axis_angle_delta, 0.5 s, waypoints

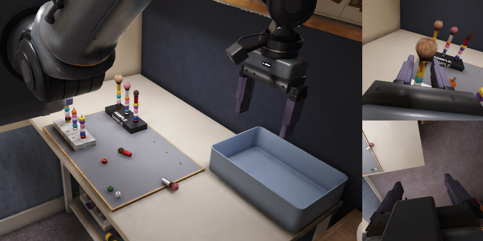R 344 -409 485, 0 0 -100, 0 -100 0, 94. L 320 492 139, 96 23 -17, 23 -97 0, 38. Base. Camera -151 -746 792, 57 66 -49, 78 -62 7

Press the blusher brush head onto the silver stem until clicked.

right position: 0.0 0.0 0.0
left position: -3.4 -2.3 0.3; rotation: 0.07 -0.99 0.14 0.1
base: 0.0 0.0 0.0
